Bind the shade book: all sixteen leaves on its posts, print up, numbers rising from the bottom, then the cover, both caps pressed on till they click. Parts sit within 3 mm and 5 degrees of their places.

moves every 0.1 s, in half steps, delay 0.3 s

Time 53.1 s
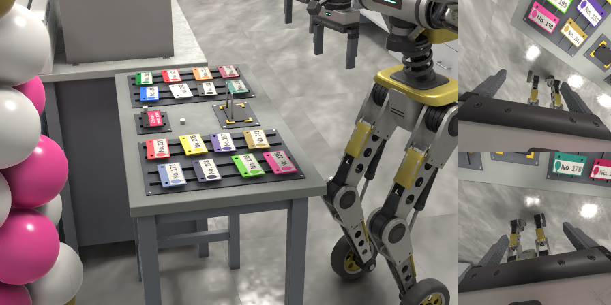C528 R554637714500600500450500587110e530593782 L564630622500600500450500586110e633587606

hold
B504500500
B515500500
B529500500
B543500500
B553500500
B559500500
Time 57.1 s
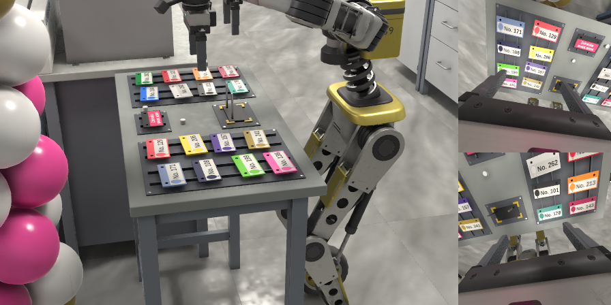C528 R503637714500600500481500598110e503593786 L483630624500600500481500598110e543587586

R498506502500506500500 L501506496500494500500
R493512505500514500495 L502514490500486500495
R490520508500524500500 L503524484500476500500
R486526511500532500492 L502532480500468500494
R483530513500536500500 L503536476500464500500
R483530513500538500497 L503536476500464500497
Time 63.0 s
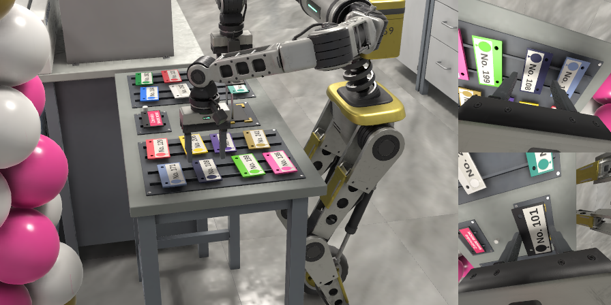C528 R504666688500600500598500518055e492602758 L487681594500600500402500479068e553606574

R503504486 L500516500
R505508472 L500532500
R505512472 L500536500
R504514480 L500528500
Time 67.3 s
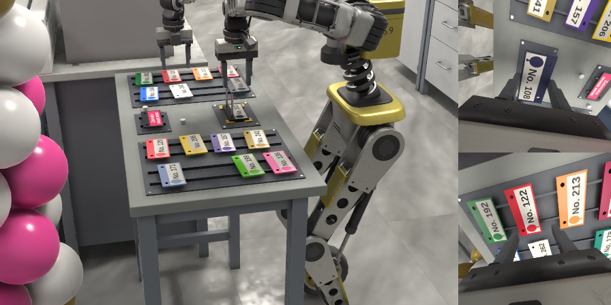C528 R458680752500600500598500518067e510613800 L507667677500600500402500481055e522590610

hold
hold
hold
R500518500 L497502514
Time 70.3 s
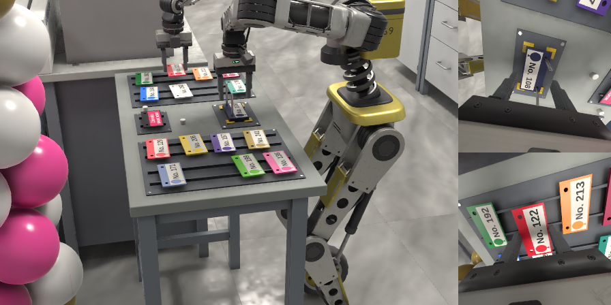C528 R460681750500600500598500518055e510613800 L505676682500600500402500482067e518594616

R563472414 L433506424500502500500
R563472414 L431512422
R563474414 L433520424
R564476412 L433522424
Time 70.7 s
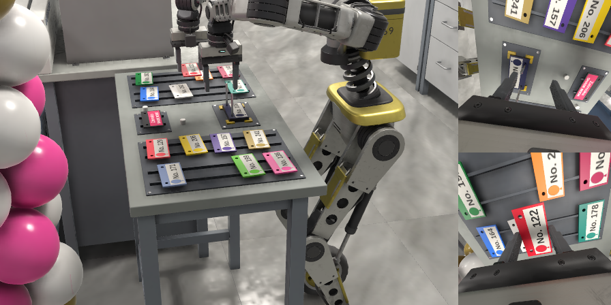C528 R473674731499600500598501518055e505609795 L494667669500600500402500482067e523593606

R564480412 L435526424
R564484412 L435526424500502502500e500522492
R564490412 L435528426e494524499
R561496416 L434526428e491524504
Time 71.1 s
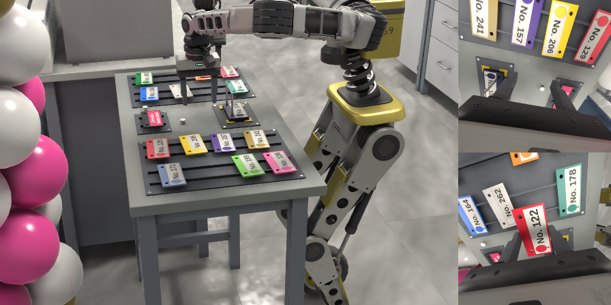C528 R487669712500600500598500518055e499605783 L479671653500600501401500483067e525598600

R547498434 L436526429498502500500e488526512
R533500455 L440524431e485532515
R516500479 L453520448e487526516
L468512465500500502500e492518511
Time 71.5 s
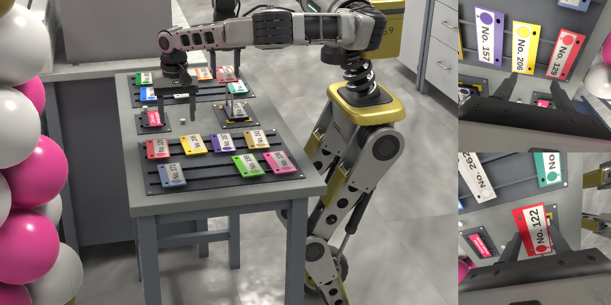C528 R500666694499600500598501518055e493602765 L465676637500600501401500484067e524604599

L485504485
L494502497
hold
hold
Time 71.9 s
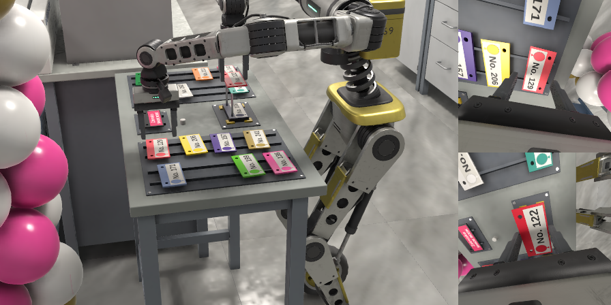C528 R505666688500600500598500518055e492602758 L455681624500600500401500485067e522610602

R503504486 L500516500
R505508472 L500530500
R505512474 L500534500
R503512484 L500528500
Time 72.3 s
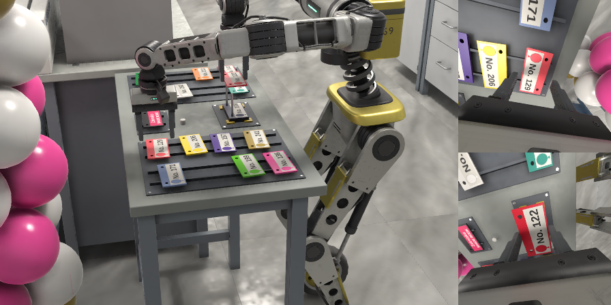C528 R505666688500600500598500518055e491602757 L455681625500600500401500485067e521611602

R502514492 L500520500
R500520498e499504494 L500512500
R500532500 L500506500
R500544500 L500502500
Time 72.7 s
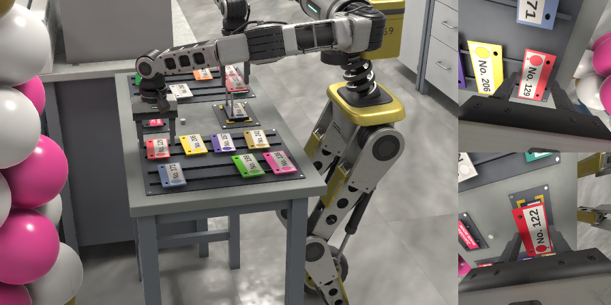C528 R505669683500600500598500518055e491603753 L455687625500600500401500485067e521613603

R500556500
R500564500 L500500500500500500481
R500554500
R500536500
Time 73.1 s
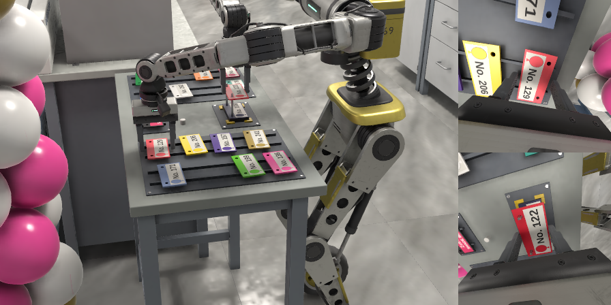C528 R505675683500600500598500518055e490606752 L455689625500600500401500485067e521614603

R500518500
R500508500500500500512
hold
L500500500500500500504
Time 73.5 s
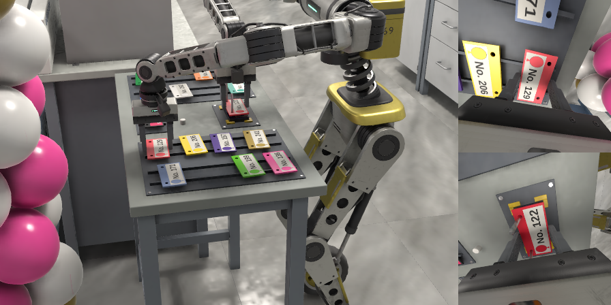C528 R505687683500600500598500518055e490613751 L455689625500600500401500485055e521614603

R500500500
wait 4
R500482500 L504482503
R500460500 L510462510
R500430502 L530452532
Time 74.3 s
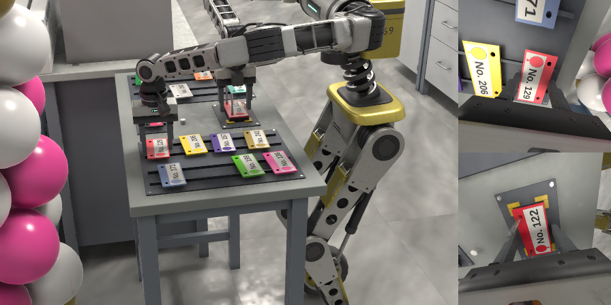C528 R505687683500600500598500518067e490613751 L455689625500600500401500485055e521614603

R500412512 L555454555
R498422542 L570458568
R496450575e515468580 L573464575500498498500
R494480597e522486600 L575466577
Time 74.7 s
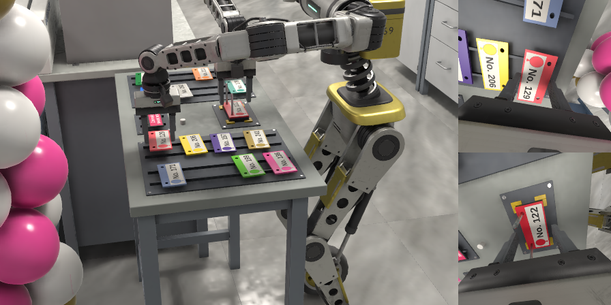C528 R505677683500600500598500518067e490606753 L459681629500600500401500485055e524607599

R494502605e529504605 L575466577500498498500
R494516607e538514609 L575468577e504462509
R494520607e548516611 L575470577502498500500
R492522606502498500500 L577476578
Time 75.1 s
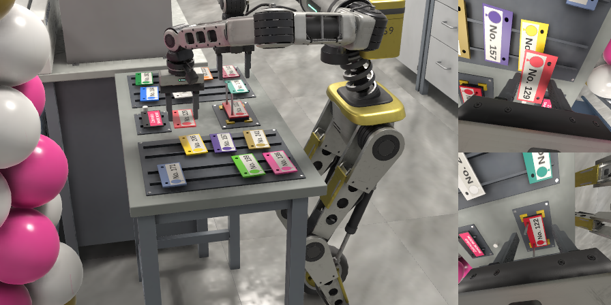C528 R505667697500600499598501518067e493602768 L473674643500600500401500484055e526602598

R494522607 L579484578500498498500
R494522607 L577490578
R494522607 L573494575
R494522605 L558498560
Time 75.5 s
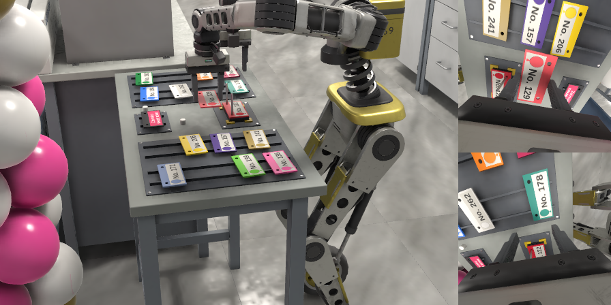C528 R503671720500600499598501519067e503606791 L489668660499600500402499483055e526594600

R494520605500498500500 L539500540
R492520604 L519500520
R493520599 L507500505500498500500
R496516577
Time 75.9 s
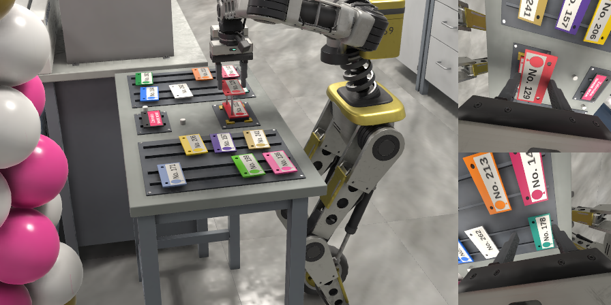C528 R502677745500600500598500519067e529614815 L505667676500600500402500482055e522590610

R496510552
R497504526
R498502508
hold
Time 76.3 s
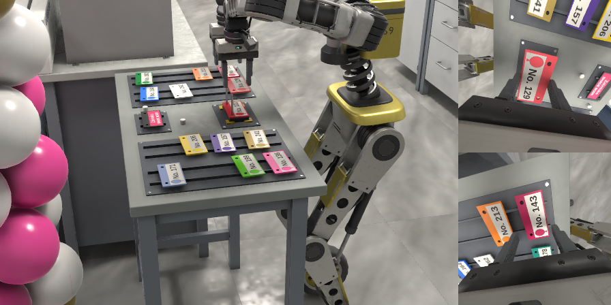C528 R501680764500600499598500520067e545617822 L507667677500600500402500481055e522590610

hold
hold
hold
L497502516
L495506528
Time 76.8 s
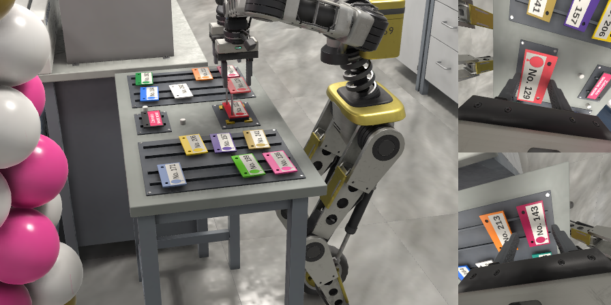C528 R501681766500600500598500520067e546617822 L507667677500600500402500481055e522590610

L495510528
L497512518e492500519
L498514508
L500518502
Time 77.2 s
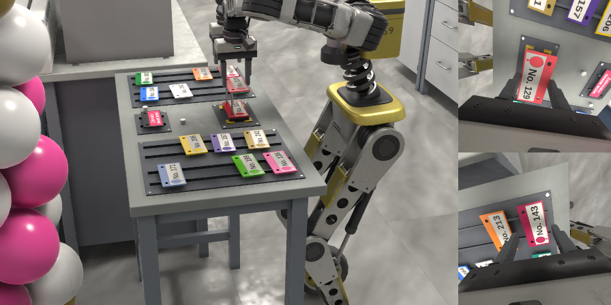C528 R500681766500600500598500520067e546617822 L506668681500600500402500481055e520591614

L500528500
L500540500
L500554500
L500562500
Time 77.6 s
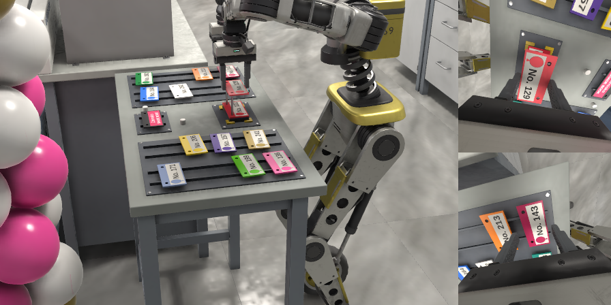C528 R501681766500600500598500520067e546617822 L506672682500600500402500481055e519592616

L500552500
L500534500
L500516500
L500508500500500500512
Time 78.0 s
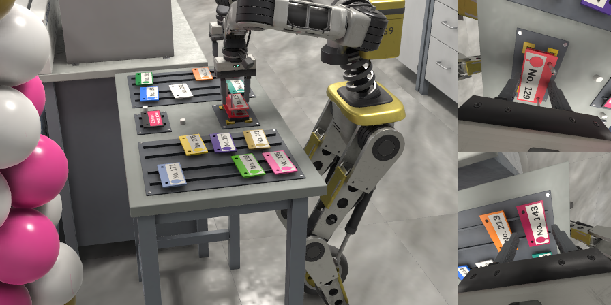C528 R500681766500600500598500520067e546617822 L506683682500600500402500481055e517597617

hold
hold
hold
hold
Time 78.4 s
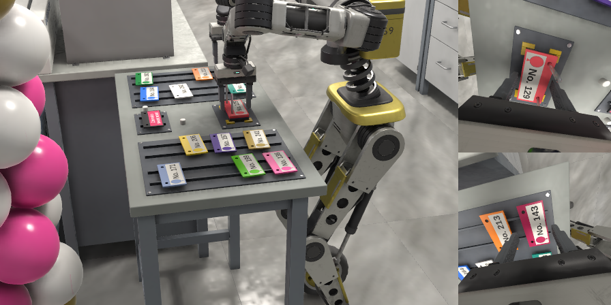C528 R500681766500600500598500520067e546617822 L505686682500600500402500481067e516600618

hold
L500482500
L500460500
L501432496
L504414489e525450476
L514426458e536454452
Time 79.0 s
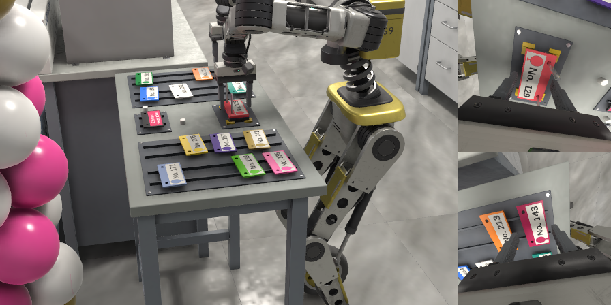C528 R500681766500600500598500520067e546617822 L505684682500600500402500481067e516600618

L524454425500498500500e547472425
L530484406e554492411
L533504400e560504410
L534516399e566514411
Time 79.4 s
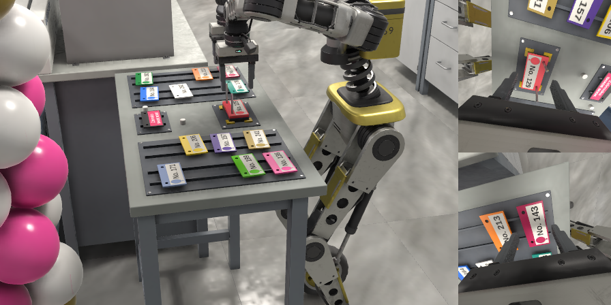C528 R500681766500600500598500520067e546617822 L507668676500600500402500481067e521591612

L534520399498498500500e573520414
L533522400e581524420
L531522400500498498500e590530425
L531522400500498498500e599534431
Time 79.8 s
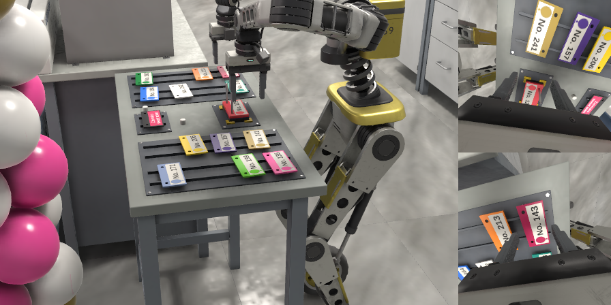C528 R501681766500600500598500520067e546617822 L515670652499600500402499480067e539592588

L533522400498498500500e605544439
L533522400498498500500e614562446
L531522400e620566458
L531522400498498500500e617566474
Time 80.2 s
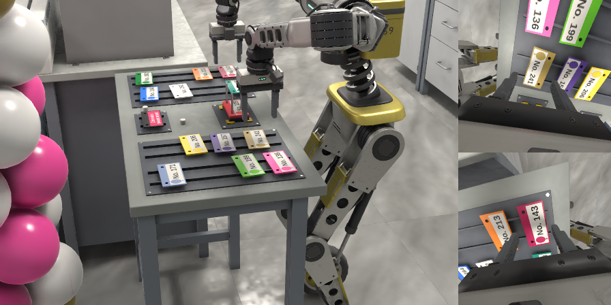C528 R501681766500600500598500520067e546617822 L522675631500600501402500478067e560600572

L530520406498498500500
L524516425498498500500
L516512450498498500500
L507506475
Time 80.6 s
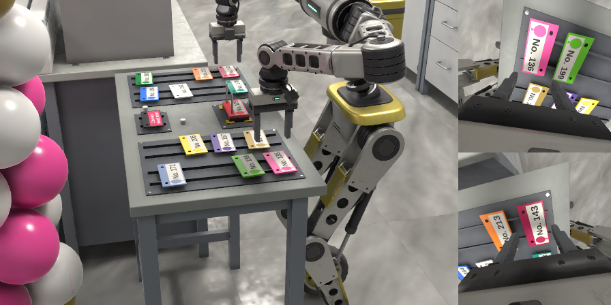C528 R501681766500600500598500520067e546617822 L529679610500600501403500477067e586614566

hold
hold
hold
L498516500
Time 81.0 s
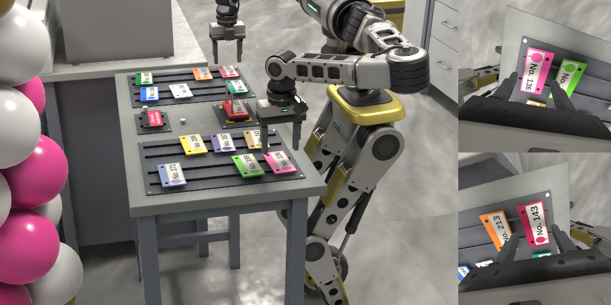C528 R501681766500600500598500520067e546617822 L531681603500600500403500476067e593616566

L498530500
L500532500
L500526498
L500520500
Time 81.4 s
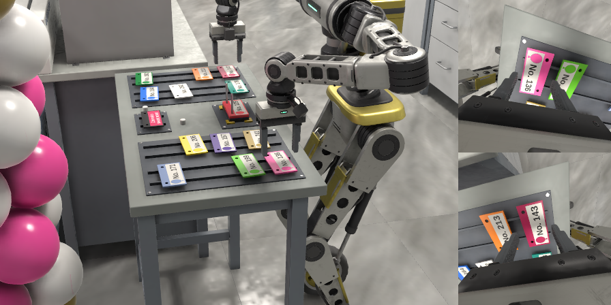C528 R501681766500600500598500520067e546617822 L531683603500600500403500476067e592616566

L500514500
hold
L500502500
L500500500500500500481
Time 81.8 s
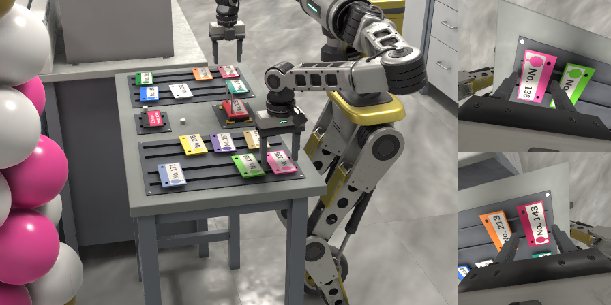C528 R500681766500600500598500520067e546617822 L531689603500600500403500476067e591616566

hold
hold
hold
L500498500
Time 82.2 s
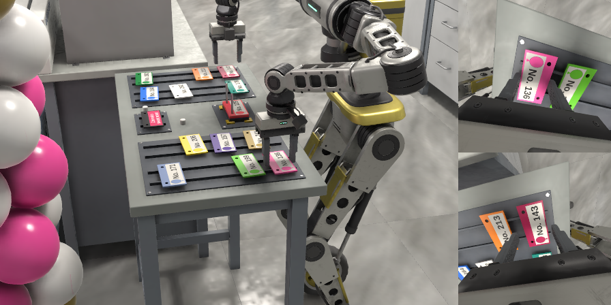C528 R500681766500600500598500520067e546617822 L531689603500600500403500476055e590617566

L500484502500500500504
L496468509
L487460536
L477458565500502500500
L472462584
L470468592500502500500
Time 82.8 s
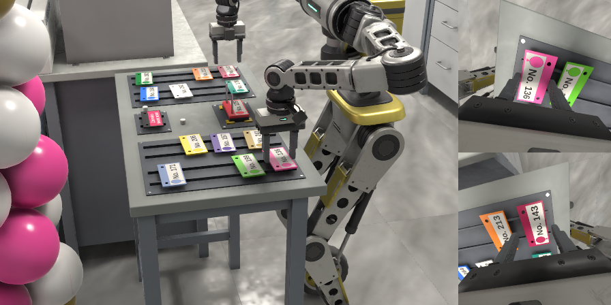C528 R501681766500600500598500520067e546617822 L531685604500600500403500476055e591616566

L470472594
L468472594502502500500e389464538
L468472594502502500500e396458545
L468472594502502500500
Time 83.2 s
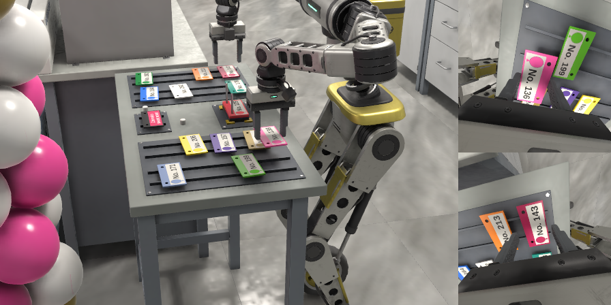C528 R501681766500600500598500520067e546617822 L525677623500600499403500478055e566608569

L470474594
L468476594502502500500
L467480596
L467486596500504500500
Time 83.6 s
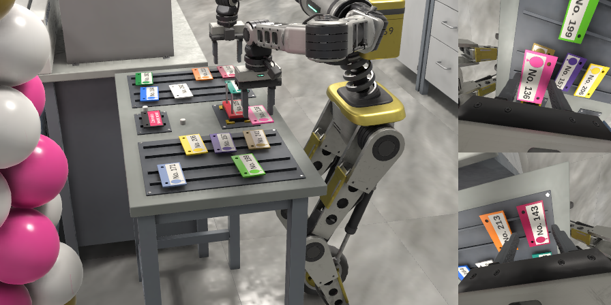C528 R500681766500600500598500520067e546617822 L518671643500600500402500479055e544601580

L469492596e431486585
L471496590e443488583
L477498569
L484498544
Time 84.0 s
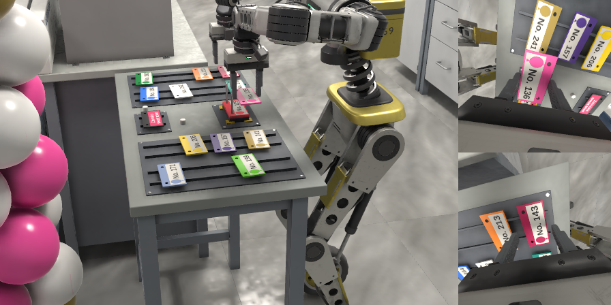C528 R500681766500600500598500520067e546617822 L512667661500600500402500480055e531598593

L492498521
hold
hold
hold
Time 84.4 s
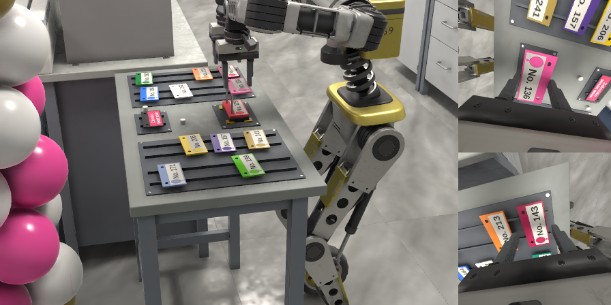C528 R500681766500600500598500520067e546617822 L507666676500600500402500481055e521596607

L500500500500502500500
R500502500 L500500502
R500516500 L497504514
R502532500 L495508526
